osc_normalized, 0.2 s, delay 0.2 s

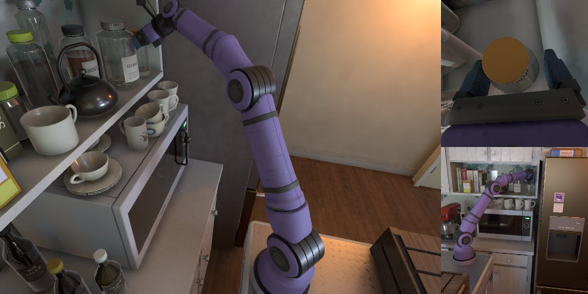R 884 -544 606, 82 0 -57, 0 -100 0, 84. Camera 424 334 866, 10 -79 -61, -98 -18 8

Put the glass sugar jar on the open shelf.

[-0.148, -0.001, 0.041, 0.005, 0.005, -0.001, -0.93]
